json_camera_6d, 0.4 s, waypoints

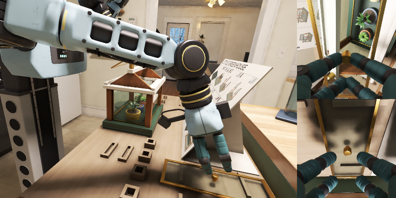R 144 131 338, 35 92 19, 24 -28 93, 25, tips 19 -20 131, 19 21 131, -19 21 131, -19 -21 131. L -79 -174 622, 52 74 42, -85 44 28, 6, tips 19 11 130, 19 -12 131, -19 -5 130, -19 5 130. Base. Camera 295, 7 -95 -30
{"right": {"position": [0.144, 0.131, 0.338], "rotation": [-0.907, 0.277, 0.318, 0.241, -0.278, 0.930], "gripper": 0.025, "thumb": [0.019, -0.020, 0.131], "index": [0.019, 0.021, 0.131], "middle": [-0.019, 0.021, 0.131], "ring": [-0.019, -0.021, 0.131]}, "left": {"position": [-0.079, -0.174, 0.622], "rotation": [-0.022, 0.501, -0.865, -0.854, 0.441, 0.277], "gripper": 0.006, "thumb": [0.019, 0.011, 0.130], "index": [0.019, -0.012, 0.131], "middle": [-0.019, -0.005, 0.130], "ring": [-0.019, 0.005, 0.130]}, "base": [0.000, 0.000, 0.000]}

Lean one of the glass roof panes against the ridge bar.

{"right": {"position": [0.144, 0.131, 0.338], "rotation": [-0.907, 0.277, 0.318, 0.241, -0.278, 0.930], "gripper": 0.025, "thumb": [0.019, -0.020, 0.131], "index": [0.019, 0.021, 0.131], "middle": [-0.019, 0.021, 0.131], "ring": [-0.019, -0.021, 0.131]}, "left": {"position": [-0.083, -0.144, 0.629], "rotation": [-0.092, 0.487, -0.868, -0.838, 0.433, 0.332], "gripper": 0.000, "thumb": [0.019, -0.013, 0.116], "index": [0.019, 0.025, 0.105], "middle": [-0.019, 0.027, 0.105], "ring": [-0.019, -0.027, 0.105]}, "base": [0.000, 0.000, 0.000]}
